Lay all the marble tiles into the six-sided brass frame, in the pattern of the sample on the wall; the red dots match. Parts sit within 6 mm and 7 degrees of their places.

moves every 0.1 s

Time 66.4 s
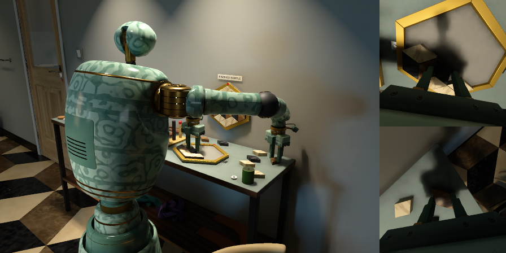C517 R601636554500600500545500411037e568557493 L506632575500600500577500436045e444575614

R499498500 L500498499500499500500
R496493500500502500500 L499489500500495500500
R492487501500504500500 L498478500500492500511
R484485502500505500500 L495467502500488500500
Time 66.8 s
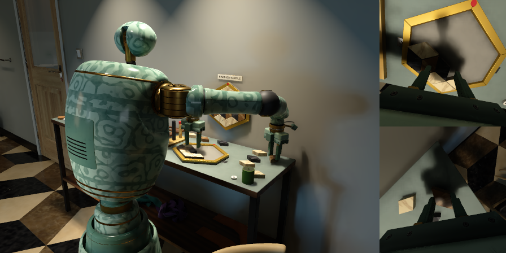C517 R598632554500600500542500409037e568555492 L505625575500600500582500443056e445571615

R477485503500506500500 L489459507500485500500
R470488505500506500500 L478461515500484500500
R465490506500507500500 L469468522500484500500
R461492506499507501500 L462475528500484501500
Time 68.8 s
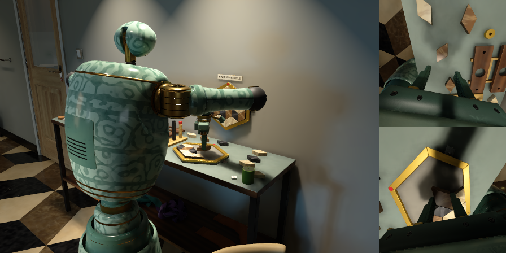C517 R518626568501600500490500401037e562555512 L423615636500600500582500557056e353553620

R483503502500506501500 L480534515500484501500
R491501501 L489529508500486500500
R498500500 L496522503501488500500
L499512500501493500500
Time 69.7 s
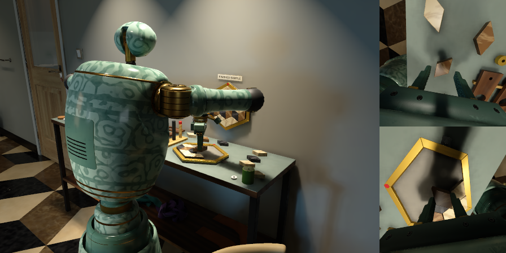C517 R514627569500600500484500401037e561557515 L417629641500600500566500575056e351556618

R499505499 L500506500500499500500
R498510499500499500500 L500511500
R497508499 L500511500
R496504498 L500509500
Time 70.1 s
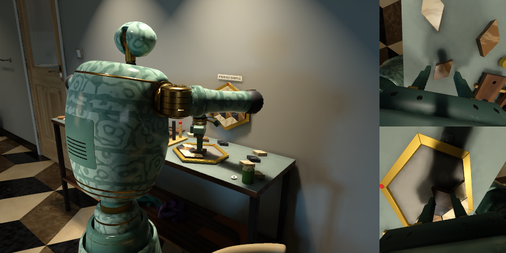C517 R513630568500600500485500401037e560559515 L418633641500600500566500575056e352557619

R497504498 L500506500
R499504499 L500504499
R500503500 L500503499
hold
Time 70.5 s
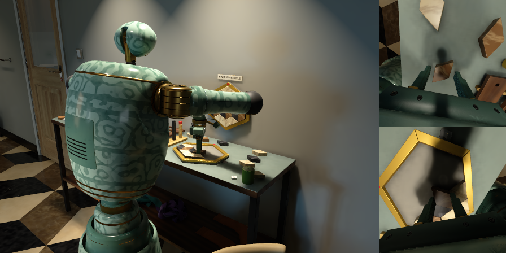C517 R513632568500600500485500401037e560560515 L418635641500600500566500575056e352558619

L499500500
R500499499500500500510 L500500500500500500473
R500499499500500500508
hold
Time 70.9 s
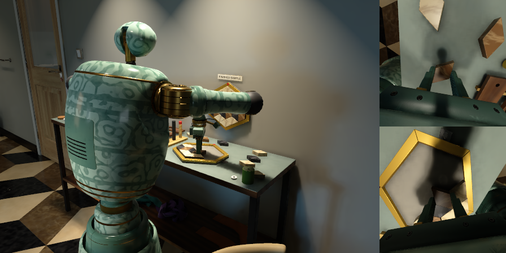C517 R513632568500600500485500401037e560560515 L418635641500600500566500575037e353558619

hold
hold
R500500500
R501499500 L499497499500501500490
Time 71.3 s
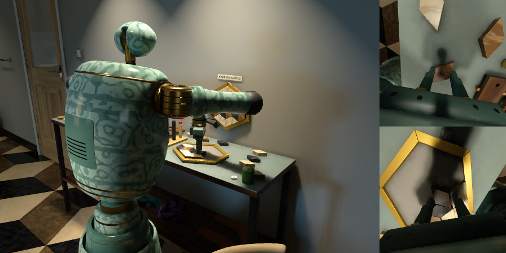C517 R513632568500600500485500401045e560560515 L418635641500600500566500575037e353558619

R505496497500499500500e502493497 L500489499500504500500
R510492494500499500511 L501479499501508500500
R517492491500498500500 L505468497500512500500
R523493490 L510459495500515500500
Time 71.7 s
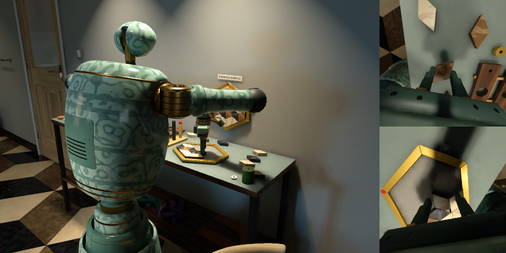C517 R519629565500600500488500401056e562557511 L419624640500600500576500565037e351556619

R527496488500498500500 L519459490500516500500
R531497486500497500500 L528462486500516500500e519491513
R533497485500497500500 L534469483500516500500
R534498484500497500500 L538475481500516500500
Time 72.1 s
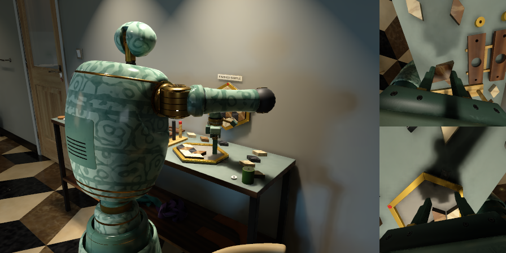C517 R533628559500600500492500400056e567554500 L432609634500600500590500544037e358552623

R534499484 L542480479500516500500
R533499485500498499500 L543484478500515500500
R534499485500497499500 L544487477499516500500
R534499485500497500500 L545490478499516500500
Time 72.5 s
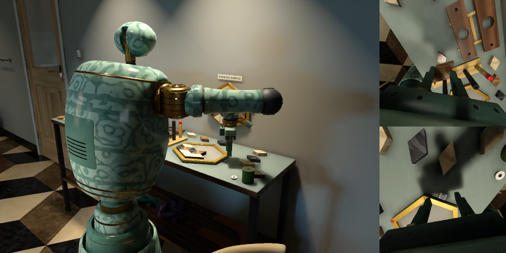C517 R548628553500600500496500400056e569553487 L452602625499600500598501521037e377550631

R532500485500498500500 L545492478500515500500
R530500486500498500500 L544493478500515499500
R528501487500498499500 L545495477500516499500
R524502489500497499500e500496488 L545497477500516499500
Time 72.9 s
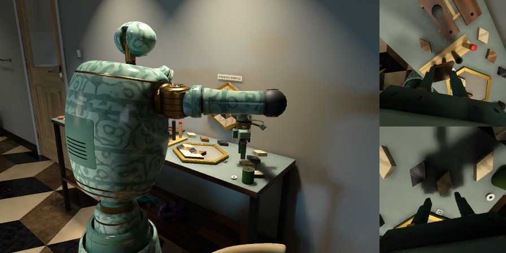C517 R561628547500600500499500400056e570552478 L472600615499600500600501496037e400549634

R519502492 L545499478500516499500
R514503494500499500500 L544501478500516499500
R507502496500499500500 L544505478500516499500
L542512479500515499500
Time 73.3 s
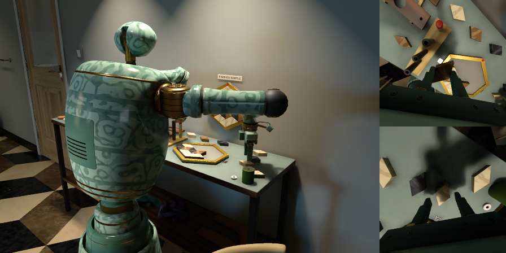C517 R567629545500600500501500400056e570551476 L490601606499600500597501475037e422550630

L535525483500516499500
L525535488500516499500
L514541494500516499500
L504541499500515499500
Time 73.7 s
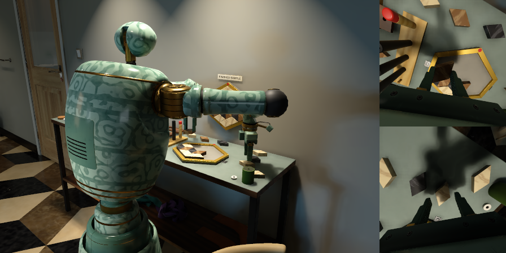C517 R567629545500600500501500400056e570551476 L502618600499600500586500449037e434562624

L500534500500514499500
L499524501501512499500
L499512501501507500500
L499503500500502500500
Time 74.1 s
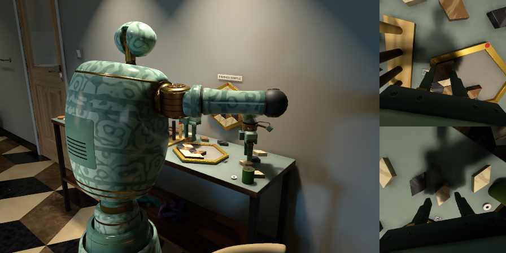C517 R567629545500600500501500400056e570551476 L502626601500600500578500437037e433571623

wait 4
L499499500
hold
hold
R500506500500501500500 L498505501
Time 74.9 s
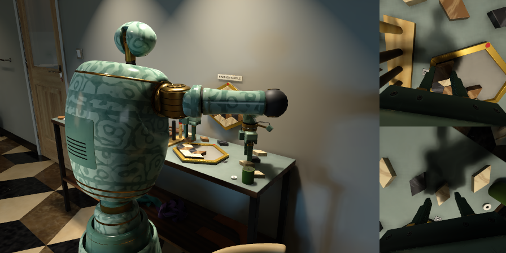C517 R567630545500600500501500400056e570551476 L502627601500600500578500437037e433571623

R500512500500502500500 L497510501
R500511500 L498509498
R499508500 L499505496
R499506499 L499506497
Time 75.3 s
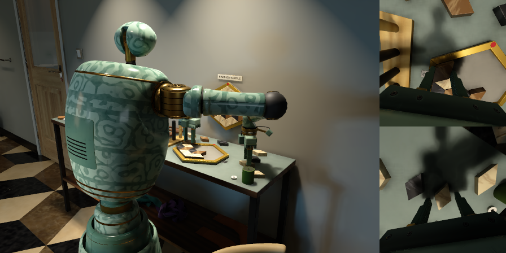C517 R566635545500600500500500400056e569554477 L501631600500600500578500437037e432574622

R500504500 L499508499
R500502500
R500501500 L500502500
hold
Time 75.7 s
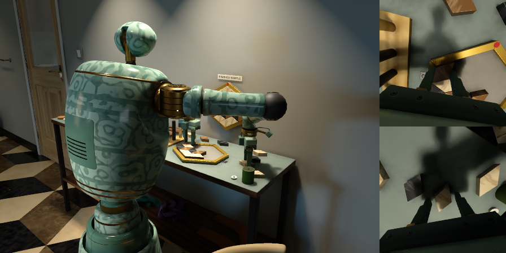C517 R567636545500600500500500400056e569554477 L501633600500600500578500437037e432575622

hold
R500500499500501500473 L499499499500500500510
L499499499500500500508
R499499499500500500500
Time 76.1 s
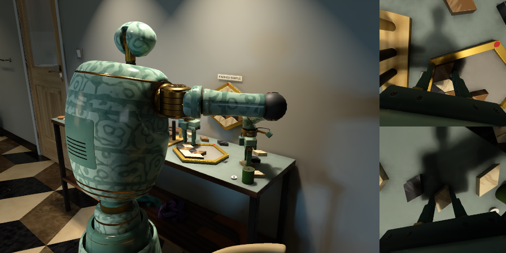C517 R567636545500600500499500400037e569555477 L501633600500600500578500437045e432575622

R499499500
R499498500 L500498500
R497492501 L499490501501500499500
R494486504500501500490 L498480502502500498511
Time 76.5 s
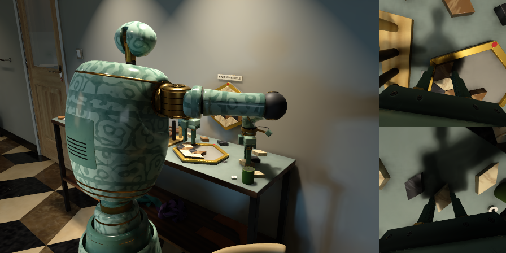C517 R566635545500600500499500400037e569554477 L501631600500600501578500437045e432574622

R487484508500502500500 L494470505503501497500
R480484513500502500500 L490463509504502497500
R474487517500502500500 L486460513504501497500
R469489520500502500500 L483459516504501497500
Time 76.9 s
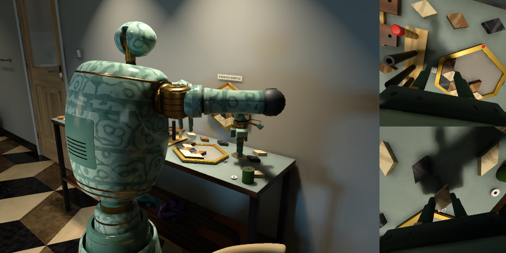C517 R556628552500600500495500400037e569552482 L496614605506600507577500436056e426564627

R468492521500502500500 L480461518504502497500
R466494522500502500500e497498528 L478462520504502497500
R466496522500503500500e495498531 L477464521504501497500
R466497522 L476464522504501497500
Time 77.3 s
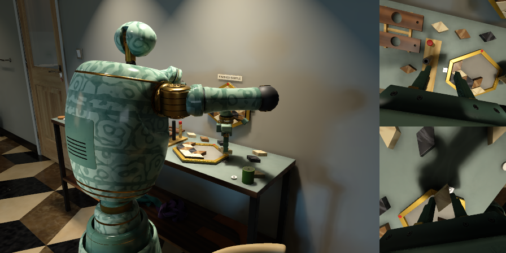C517 R543626560500600500492500400037e568551495 L488599613511599513575500434056e415554632

R465498522500502500500 L475465522504501497500
R466498522500503500500 L475466522504501497500
R468499521 L474467522503501497500
R469500520501502501500 L474468523503501497500
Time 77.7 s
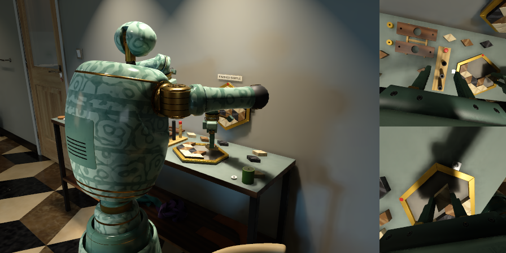C517 R528625570501600499489499401037e563553509 L476584623517597518574499433056e400546634

R472500518501502500500 L474468523504502497500
R475501516500502500500 L475468523504502497500
R480502512500502500500 L476471521504501497500
R486503509501502500500 L478474519504501497500
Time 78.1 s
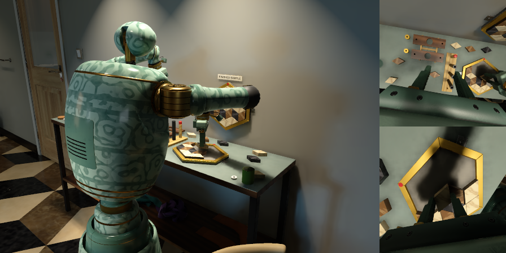C517 R516626578500600499485499401037e558555520 L464569634523594524572500431056e386542633

R493502505 L482478515504501497500
R498500501 L488485511503501498500
L494493505502500499500
L498497501
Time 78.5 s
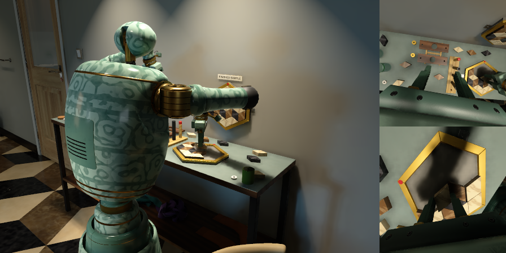C517 R515627579500600500484500401037e557556521 L459563638526593527572500430056e379541631

L500499500500500500500
hold
L500500499
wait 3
L500499499
hold
hold
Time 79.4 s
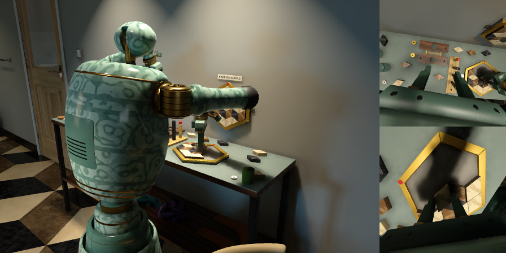C517 R515627578500600500484500401037e557556521 L459563638526593527571500430056e379541631

R499505499 L500500499
R499510498
R498509497
R497505497
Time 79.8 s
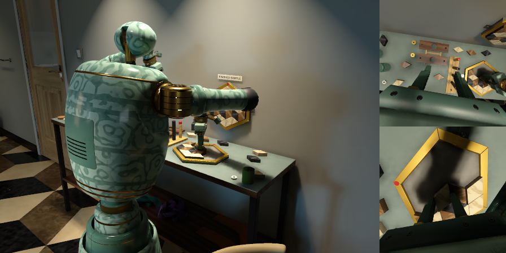C517 R515630578500600500484500401037e557558521 L460563638526593527571500430056e379541631

R498503498
R499504499
R500503499
R500501499500501500510
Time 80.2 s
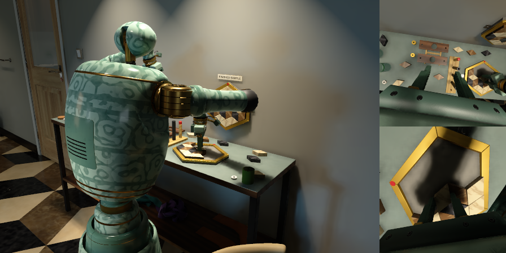C517 R514632577500600500484500401037e557559521 L460563638526593527571500430056e379541631

R500500499500501500508
hold
hold
R500498500500499500500
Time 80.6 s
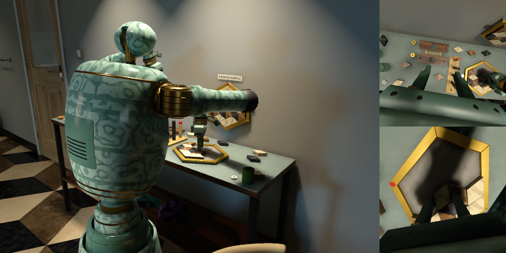C517 R514632577500600500483500401045e557559521 L460563638526593527571500430056e379541631

R501490499500495500500
R504480498500490500511
R512471495500486500500
R520466491500483500500
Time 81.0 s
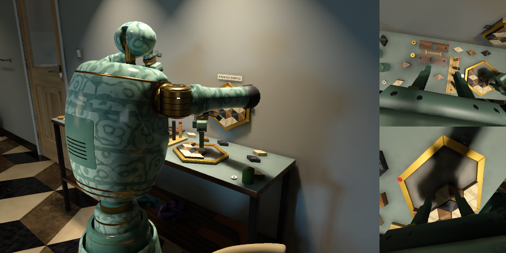C517 R517624576500600500498500400056e559553519 L460563638526593527571500430056e379541631

R527465487500482500500
R532466486500482500500
R535468485499482500500
R535470484499481500500
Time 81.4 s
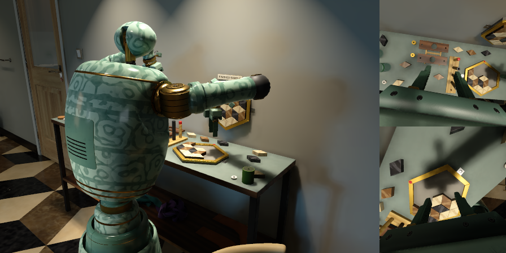C517 R529611571500600501522501402056e564542507 L460563638526593527571500430056e379541631

R533472485500481500500
R531475486500482500500
R525481490499483500500
R518487493499484500500
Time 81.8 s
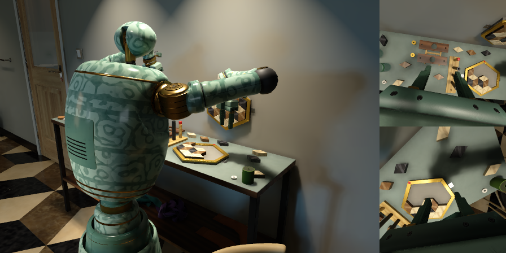C517 R545598565500600500551500414056e566535496 L460563638526593527571500430056e379541631

R509493496500479500500
R502498498500473500500e499494498
R500499500500465499500
R499500500500458499500
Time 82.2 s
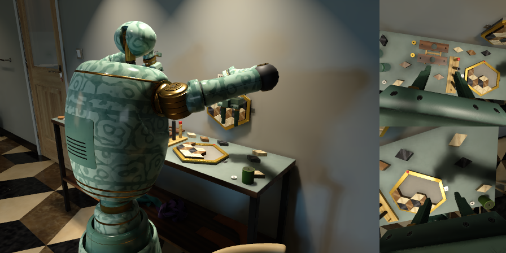C517 R547597564500600500581500442056e566532494 L460563638526593527571500430056e379541631

R499500500500455500500
R500499500500456500500
R500499500500456500500
R500500499500455500500
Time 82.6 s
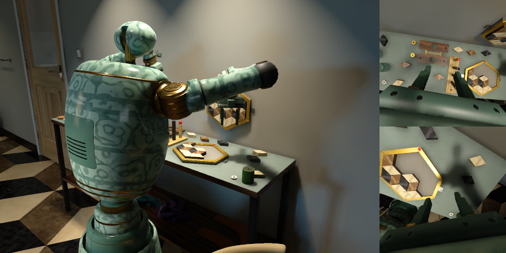C517 R547597564500600500600500507056e565531495 L460563638526593527571500430056e379541631

R500500499500455500500
R500499500500456501500
R499499500500456501500
R499500499501456500500e499494500
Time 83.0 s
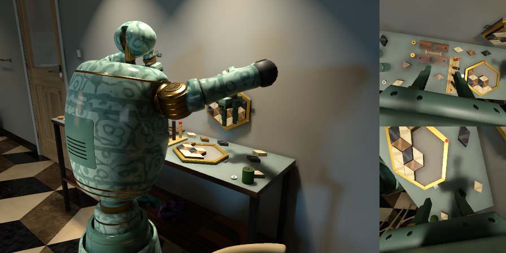C517 R547597564500600500578500562056e565529495 L460563638526593527571500430056e379541631

R500500499501462500500
R500499500500472500500
R499499500500484500500
hold
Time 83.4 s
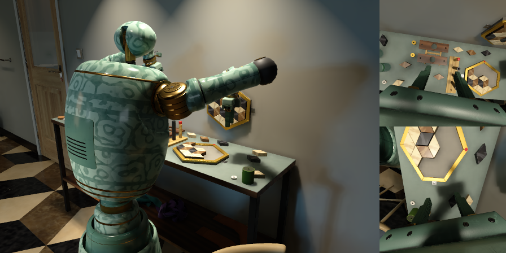C517 R547597564500600500538500593056e564528495 L460563638526593527571500430056e379541631

hold
hold
B500501500
B500505500
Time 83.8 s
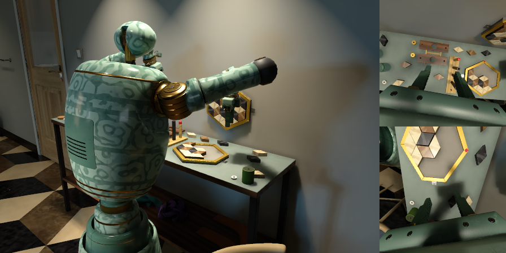C517 R547597564500600500536500593056e564528495 L459563638526593527571500430056e379541631

B500510500
B500515500
B500520500
B500525500
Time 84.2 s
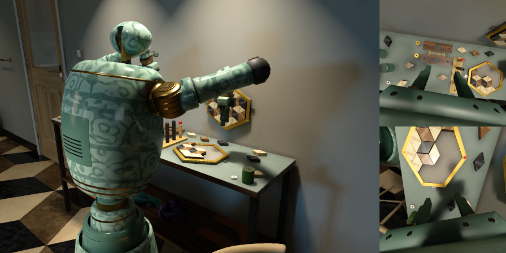C517 R542597568500600500536500593056e559528499 L455563642526593527571500430056e374541635

B500530500
B500535501
B500539501
B500543500
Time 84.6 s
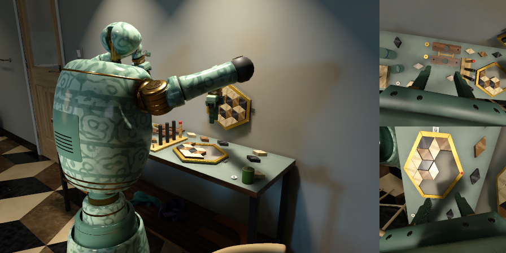C517 R528597580500600500536500593056e548528508 L441563653526593527572500430056e362541645

B500547500
B499549500
B499553500
B500557500
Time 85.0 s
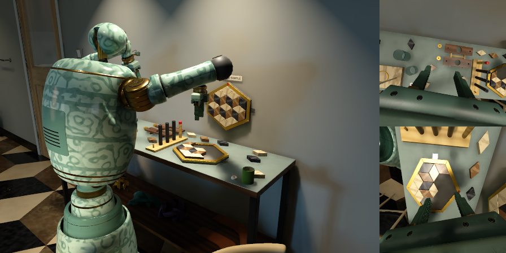C517 R511597594500600501536500593056e530528522 L423563667526593527572500430056e345541659

B500558501
B500559501
B500562500
B500563500
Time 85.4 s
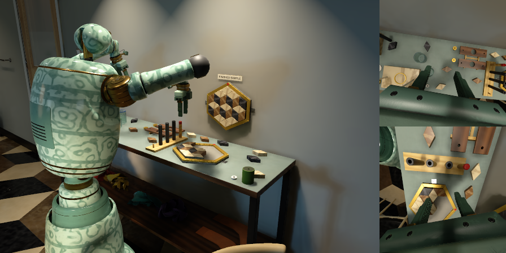C517 R490597611500600500536500593056e510528539 L402563685526593527572500430056e324541675

B500564501
B500564501
L500499499 B499564500
B499562500
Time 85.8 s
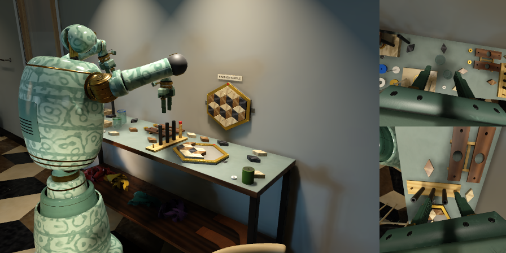C517 R467597629500600500536500593056e488528558 L379563703526593527572500430056e302541693

B500562501
B500561501
B500558500
B500556500
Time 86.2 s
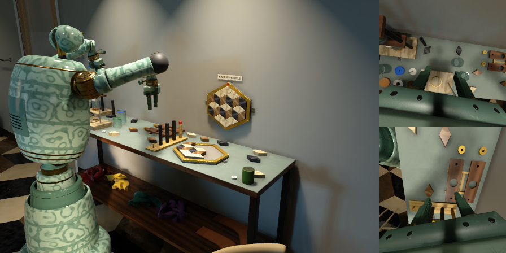C517 R449597644500600500536500593056e467528575 L361563718526593527572500430056e281541710

B500554500
B500551501
B500547501
B499544500
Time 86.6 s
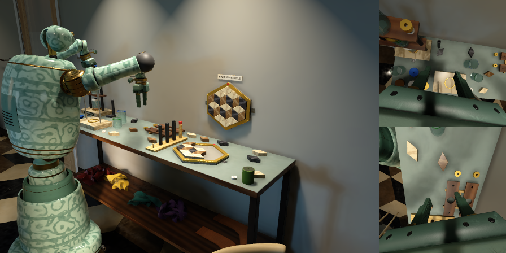C517 R429597661500600500535500593056e449528590 L341563734526593527572500431056e263541725

B499539500
B500535500
B500530500
B500526500
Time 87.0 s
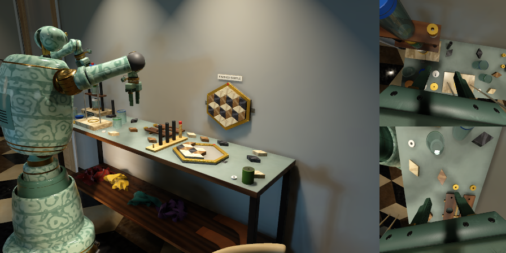C517 R417597670500600500535500593056e436528599 L329563743526593527572500431056e250541735

B500521500
B500516500
R501500499 B500511500
B500505500
